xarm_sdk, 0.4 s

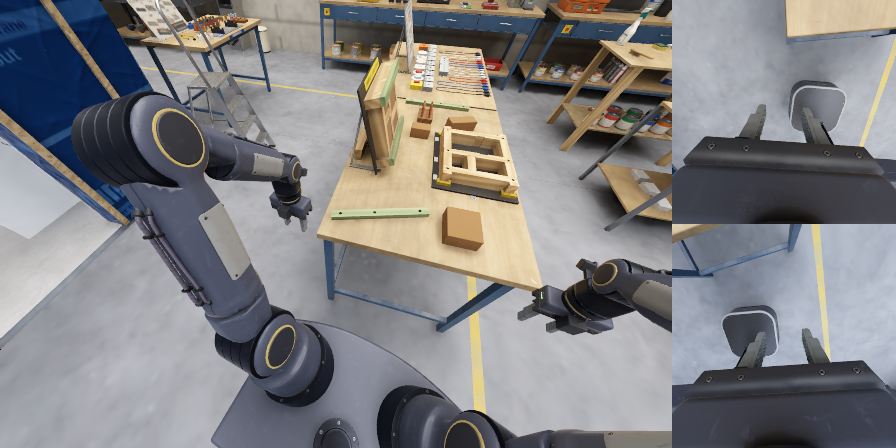R 382 -335 193, 1 0 -100, 0 -100 0, 51. L 381 342 192, 0 -1 -100, 0 -100 1, 51. Base. Head 26 53. Camera 38 36 773, 55 26 -80, 43 -90 0
right.set_servo_cartesian([382.3, -334.6, 193.2, 179.9, -0.3, -0.2])
right.set_gripper_position(393)
left.set_servo_cartesian([381.4, 341.8, 192.0, 179.5, 0.2, 0.0])
left.set_gripper_position(391)
base.move(0.0, 0.0, 0.0)
head.move(25.8, 52.6)

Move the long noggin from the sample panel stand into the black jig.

right.set_servo_cartesian([382.4, -336.9, 192.3, 180.1, -0.2, -0.2])
left.set_servo_cartesian([381.7, 339.5, 192.6, 179.6, 0.1, 0.0])
base.move(17.1, 125.0, -6.5)
head.move(25.8, 52.7)
